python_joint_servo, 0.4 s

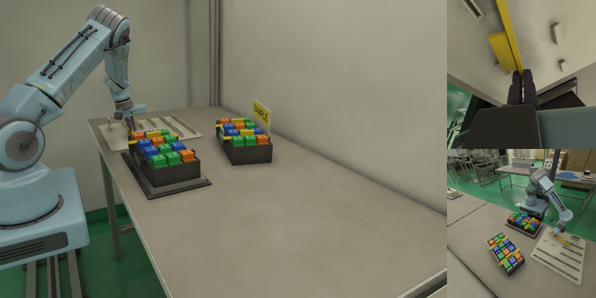R joints -32 51 36 94 -69 60 4, 420 441 39, 19 -7 -98, 94 -27 20, 4. Torso joints 531. Base. Camera 167 -788 441, 45 81 -38, 88 -48 1
arm.servo_j([-0.561, 0.898, 0.623, 1.636, -1.203, 1.046, 0.070])
arm.gripper.move(0.004)
torso.move(0.531)
base.move(0.000, 0.000, 0.000)

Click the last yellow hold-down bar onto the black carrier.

arm.servo_j([-0.505, 0.826, 0.634, 1.705, -1.182, 1.028, 0.048])
arm.gripper.move(0.000)
